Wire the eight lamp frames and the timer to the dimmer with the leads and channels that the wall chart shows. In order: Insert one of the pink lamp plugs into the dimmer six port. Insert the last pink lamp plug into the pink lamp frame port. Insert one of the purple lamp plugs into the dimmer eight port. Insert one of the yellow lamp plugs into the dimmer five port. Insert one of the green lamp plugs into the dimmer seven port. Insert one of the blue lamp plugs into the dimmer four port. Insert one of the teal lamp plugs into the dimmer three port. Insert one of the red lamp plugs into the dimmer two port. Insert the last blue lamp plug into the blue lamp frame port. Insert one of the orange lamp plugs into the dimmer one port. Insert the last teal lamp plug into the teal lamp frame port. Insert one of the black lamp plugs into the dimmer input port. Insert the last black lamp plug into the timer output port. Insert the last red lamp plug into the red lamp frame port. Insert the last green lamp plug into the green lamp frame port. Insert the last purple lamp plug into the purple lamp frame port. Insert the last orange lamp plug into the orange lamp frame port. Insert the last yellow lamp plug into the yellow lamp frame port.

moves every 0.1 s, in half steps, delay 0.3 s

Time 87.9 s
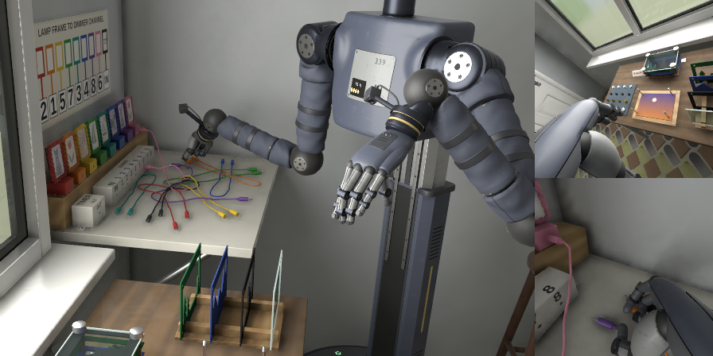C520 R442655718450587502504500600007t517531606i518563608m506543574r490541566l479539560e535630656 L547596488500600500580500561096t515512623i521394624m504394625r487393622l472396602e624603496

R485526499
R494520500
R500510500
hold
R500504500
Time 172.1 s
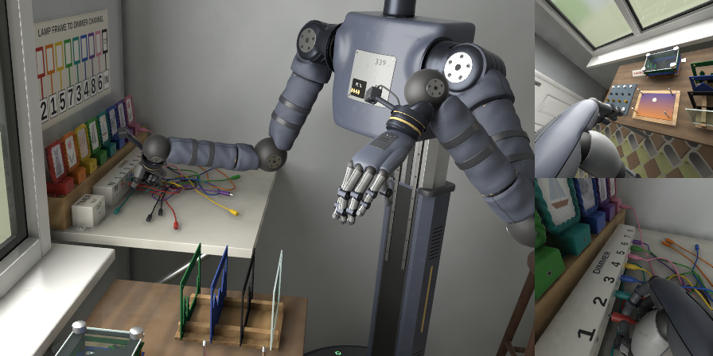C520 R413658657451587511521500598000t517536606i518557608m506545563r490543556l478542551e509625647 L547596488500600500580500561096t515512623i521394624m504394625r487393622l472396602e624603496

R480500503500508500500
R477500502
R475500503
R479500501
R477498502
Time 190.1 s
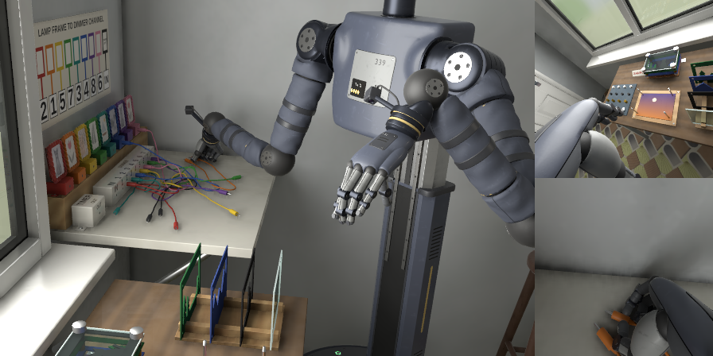C520 R449663736450586510536509593000t518535605i519558607m507544571r490540563l479539557e515627644 L547596488500600500580500561096t515512623i521394624m504394625r487393622l472396602e624603496

R502502499t500507498i501492497m500500497l500500498
R506502498m500500497r500501497l500500498
R512498493t501508497i502491496m500500497l500501498
R520488490t502509496r500501498
R515470484t501508497i501492496m500501498r500501498l500501499
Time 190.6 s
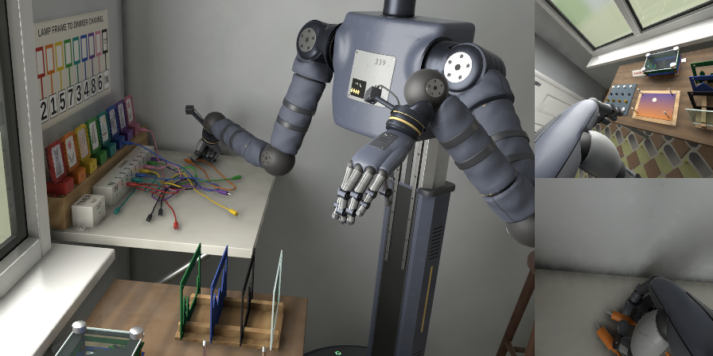C520 R449663736450586510536509593000t517536606i519557607m507544566r490540559l479540553e515627644 L547596488500600500580500561096t515512623i521394624m504394625r487393622l472396602e624603496

R502450471500498500500t501505498i499495497l500501499
R485440450501496497500t501504499i499496498r500502499
R475438428501494497500i501496497
R469438413502492499500t501505498i501495497e494492449
R467440406504492499500t501506497i501494496e513498465
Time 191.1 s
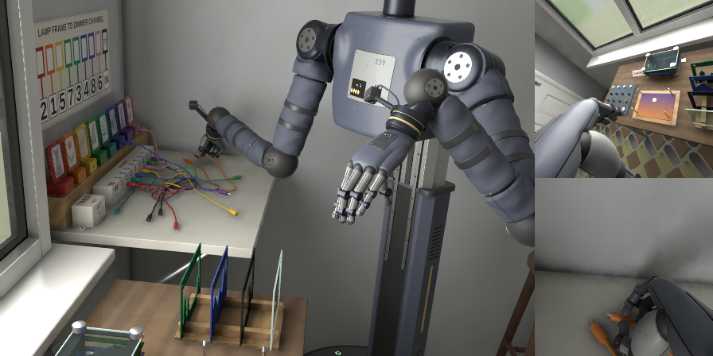C520 R452655730450586510535509593000t517536606i518557608m507545563r490542556l478542551e516627638 L547596489500600500580500561096t515512623i521394624m504394625r487393622l472396602e624603496

R463448401504492499500t501507497i501493496e533508496
R462464399501490497500t502508496i502492495e543514524
R462480394501488497500t502509496i502491495e542514538
R461490391503488497500e529510532
R460494387502488499500e513506534
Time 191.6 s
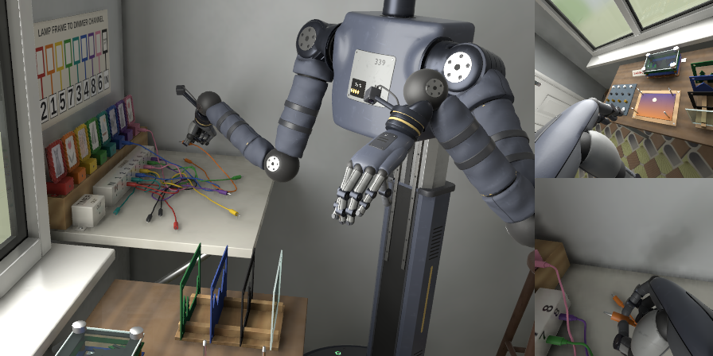C520 R443639705451587509528506596000t517536606i518557608m507545563r490543556l478542551e521628633 L547596488500600500580500561096t515512623i521394624m504394625r487393622l472396602e624603496

R458494388502488499500e497502520
R461498391503488497500e485496489
R462504393503490497500e480492465
R464520398502492499500t502506497i501493496e486494473
R467546412500492500500t501503498i500495497e492498496
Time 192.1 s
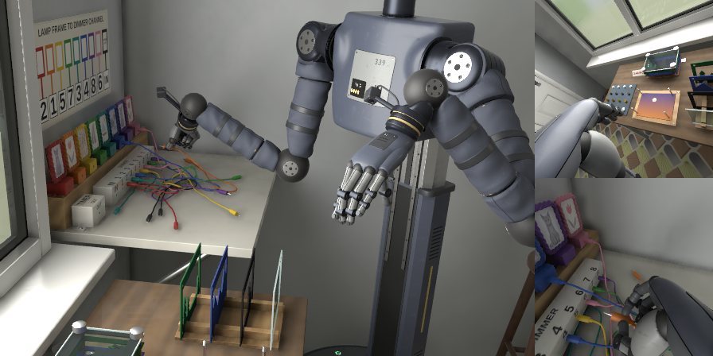C520 R433636675452587507518502598000t517536606i519557608m507545563r490543556l478542551e523629637 L547596488500600500580500561096t515512623i521394624m504394625r487393622l472396602e624603496

R471566428500494500500t501505498e491500522
R471576445500496500500i501494496e483500541
R471572464t501507497i501493496e475498546
R470558483t502508497i502492496e470494539
R473536495t502509496i502491495e473492530
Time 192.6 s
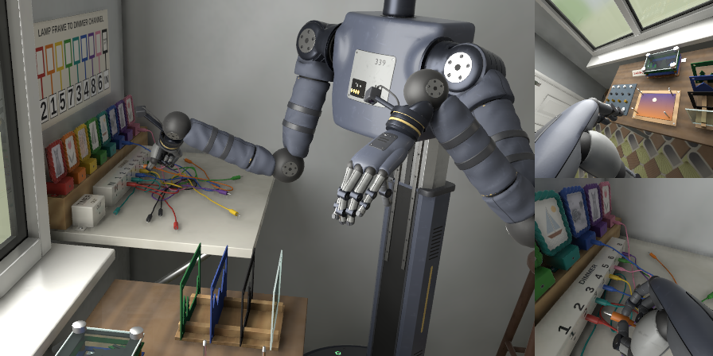C520 R424647651452588506512500599000t518536606i518557608m507545563r490543556l478542551e519628638 L547596488500600500580500561096t515512623i521394624m504394625r487393622l472396602e624603496

R481518501e478494521
R490506502t501507497i501492495e488496513
Rt501504498i500494496
Rt501503499i500495497
hold
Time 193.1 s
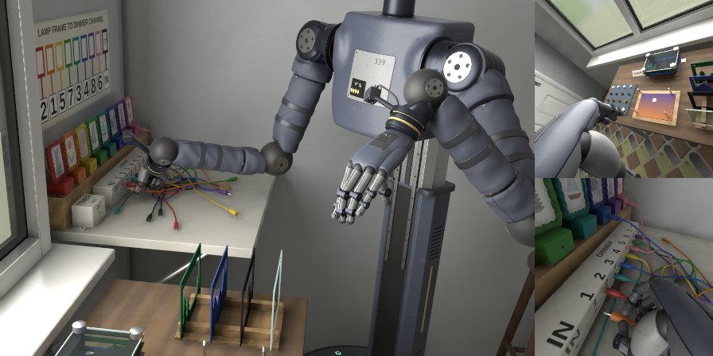C520 R417658647452588506512500599000t518536606i519557608m507545563r490543556l478542551e513627645 L547596488500600500580500561096t515512623i521394624m504394625r487393622l472396602e624603496

Rm500500501
hold
hold
hold
R494500500501498497500e490498508
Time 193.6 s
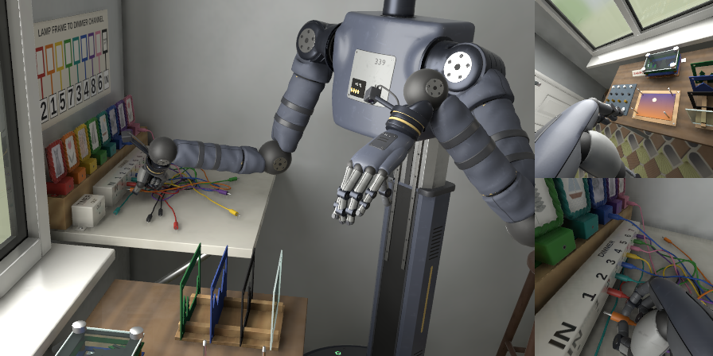C520 R417658647452588505512500599000t518535606i518557608m507545564r490543556l478542551e513626645 L547596488500600500580500561096t515512623i521394624m504394625r487393622l472396602e624603496

R490500502e483494513
R485498501499498498500
R485498501499498498500
R490500502
R492500501
hold
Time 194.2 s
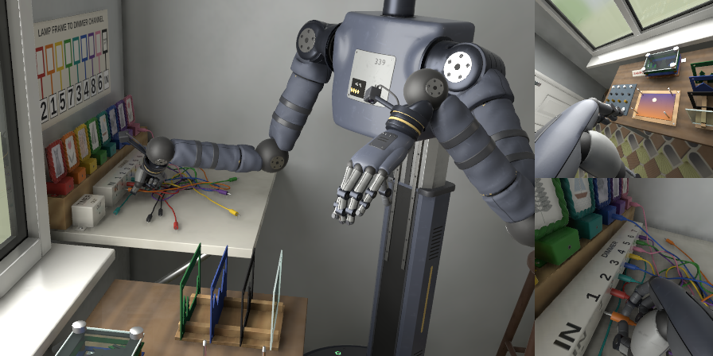C520 R415658647454589505510500599000t518535607i518557608m507545564r490543556l478542551e509625646 L547596488500600500580500561096t515512623i521394624m504394625r487393622l472396602e624603496

Rt501505498
Rt501506498i501494496m500500499
Rt502507497i502493495
Rt502508497i502492495
Rt502508496i502491494
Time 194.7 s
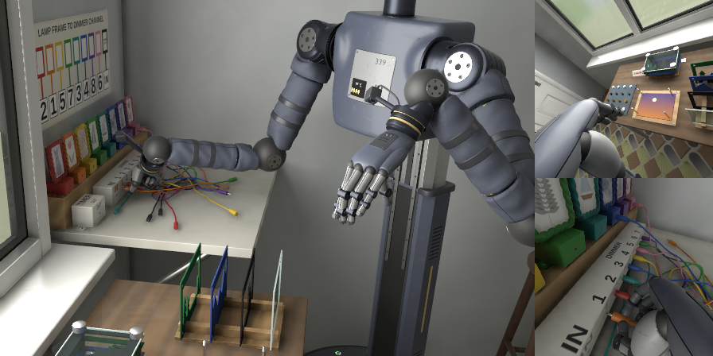C520 R414658648454589505510500600000t517535606i518557608m507545564r490543556l478542551e509625646 L547596488500600500580500561096t515512623i521394624m504394625r487393622l472396602e624603496

Rt502509496i501490494
hold
Rt503511495i503488493
Rt503516491i504484489
R496500500500502500500t503517491
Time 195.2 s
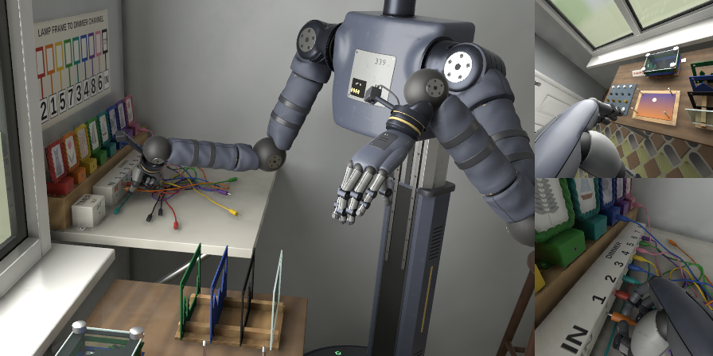C520 R413658648454589505510500600000t517536606i518557608m507545563r490543556l478542551e509625646 L547596488500600500580500561096t515512623i521394624m504394625r487393622l472396602e624603496

R493500498500504500500i504483489
R491500499500504500500
R489500500500506500500
R490500502500506500500
R490500502500506500500
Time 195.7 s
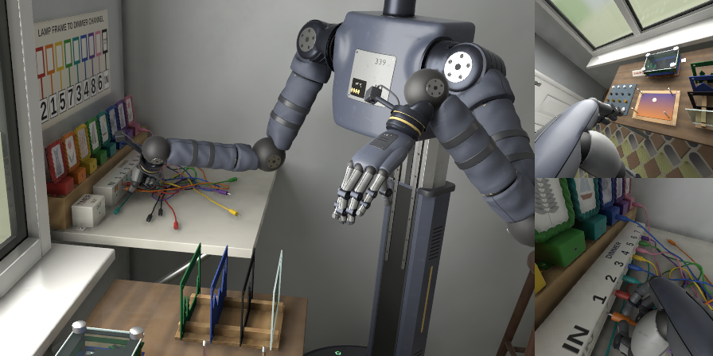C520 R413658647454589506512500599000t517536606i518557608m507545563r490543556l478542551e508625645 L547596488500600500580500561096t515512623i521394624m504394625r487393622l472396602e624603496

R490500502500506500500
R487500500498506501500
R484500502498506501500
R482500503501508502500
R479500501501508502500
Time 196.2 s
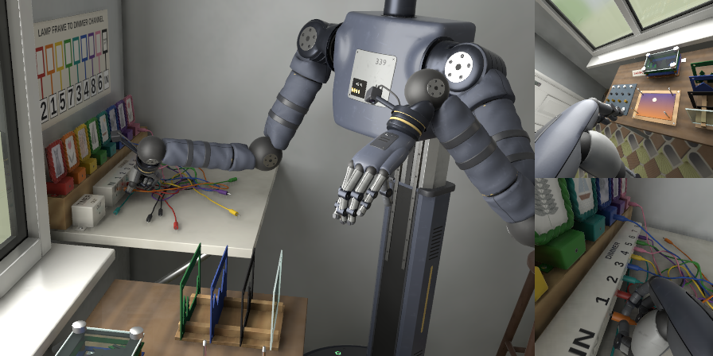C520 R412658647455589508517500599000t517536606i518557608m507545563r490543556l478542551e505623643 L547596488500600500580500561096t515512623i521394624m504394625r487393622l472396602e624603496

R477498500
R475500501
R478500500
R478500500t505516490
hold
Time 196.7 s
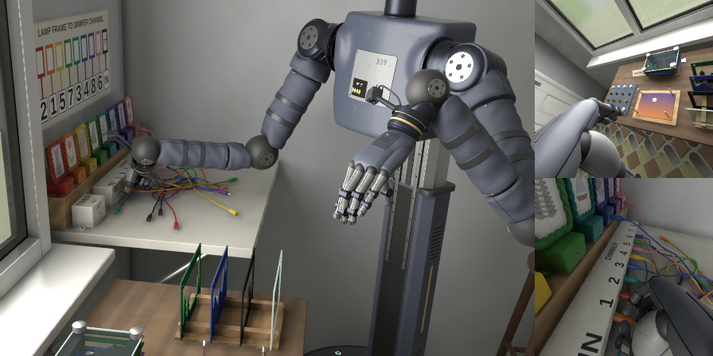C520 R410658648455589510522500598000t515537606i518557608m507545563r490543556l478542551e502622641 L547596488500600500580500561096t515512623i521394624m504394625r487393622l472396602e624603496

hold
hold
hold
Rt506515492i504483489
Rt503507496i502491495
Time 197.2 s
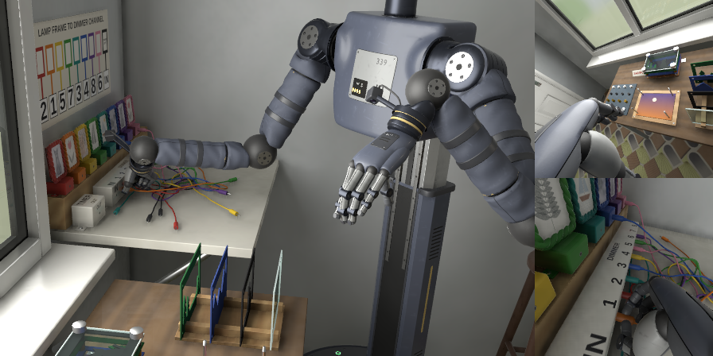C520 R409658648455589510522500597000t514537605i518558609m507545563r490543556l478542551e502622641 L547596488500600500580500560096t515512623i521394624m504394625r487393622l472396602e624603496

R485500501t500499500i500499500
R492502501t500498500i500501500
R502502499499500498500t500497501i500502500
R507502497
R509502496t500499500
Rt500501500
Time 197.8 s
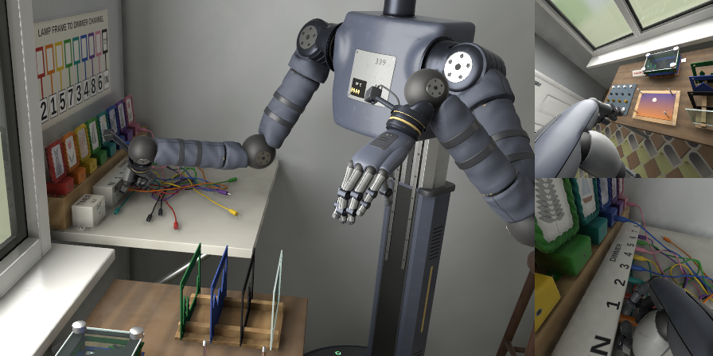C520 R408658648454588510522500598001t514536605i518559609m507545563r490543556l478542551e501622641 L547596488500600500580500561096t515512623i521394624m504394625r487393622l472396602e624603496

R504500500
R504494500t500501500
R508486499
R514470497i499500500
R518454496t501499500i500501499m500499503r500498502l500499502
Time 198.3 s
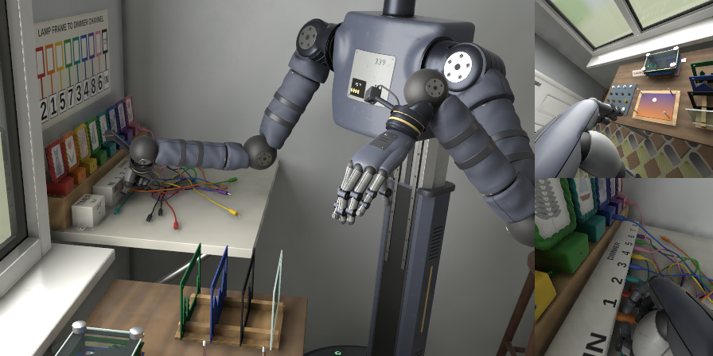C520 R410658647455589510522500598002t514536605i518561609m507545563r490543556l478542551e503622641 L547596488500600500580500561096t515512623i521394624m504394625r487393622l472396602e624603496

R512438493501500497500t502498500m500499506r500499504l501498503
R507428489500498496500t503498501m500500506r500497505l501498506e484492502
R504424482500498494500i500499500m500500506r500499506l500499504e473488497
R502432471498496490500i500499500m500500506
R504454447496494482500r500501503l500500502
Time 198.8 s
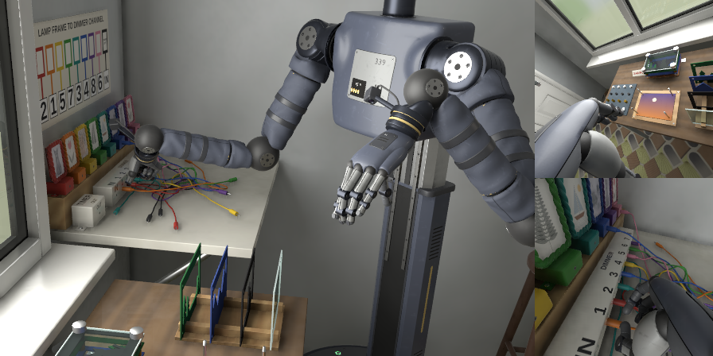C520 R413646646456589510522500598003t515535605i518561608m507544567r490541559l478540553e502622641 L547596488500600500580500561096t515512623i521394624m504394625r487393622l472396602e624603496

R503478424495492474500r500500502e473474433
R504502415496490472500r500500502e483474415
R505522417496490474500l500500501e491476420
R505544438497492482500e502486448
R503558463498496490500
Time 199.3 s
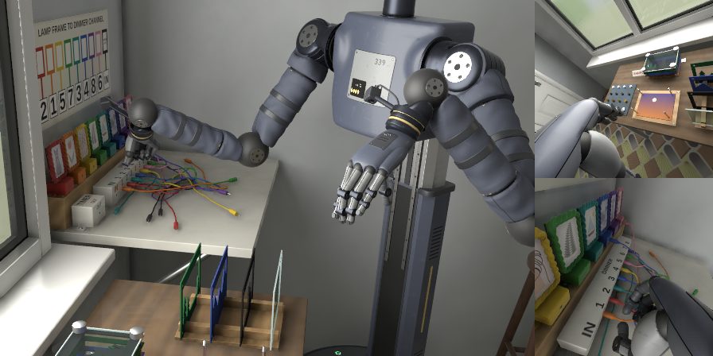C520 R415634632470595505516500599004t517534606i518561608m507544574r490541565l478540558e495616628 L547596489500600500580500561096t515512623i521394624m504394625r487393622l472396602e624603496

R503564480498498494500l501500501
R503560486
R502546489
R502530493500500500500
R501514497
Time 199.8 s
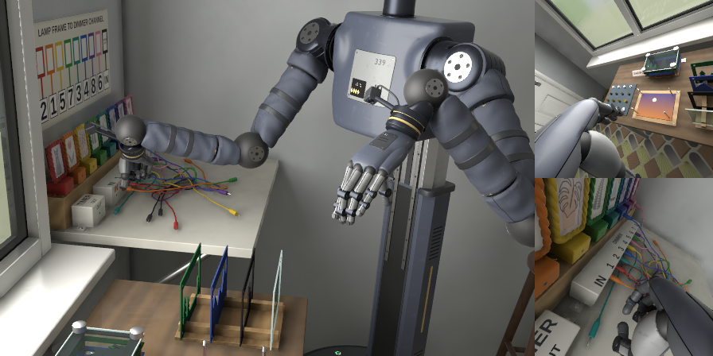C520 R416647619483598502511500599004t517534606i518561608m507544574r490541566l479539559e497615620 L547596489500600500580500561096t515512623i521394624m504394625r487393622l472396602e624603496

R500504500
hold
hold
R486500503
R472504506
